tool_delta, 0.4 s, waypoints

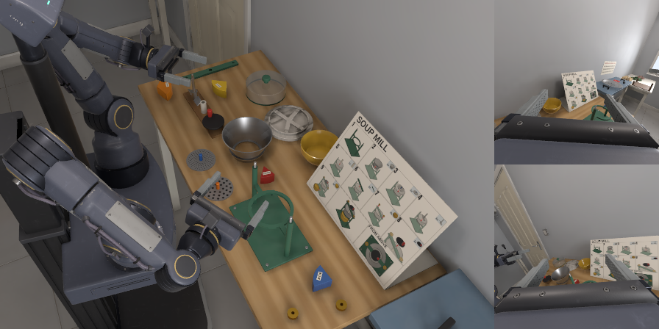R -15 800 614, 50 7 86, 84 20 -50, 110. L -149 851 1090, 95 7 -32, -31 -8 -95, 110. Base. Camera 1225, 0 76 65, 100 0 0

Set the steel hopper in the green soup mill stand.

R500497501500500500500 L500499497500500500500 B506491501
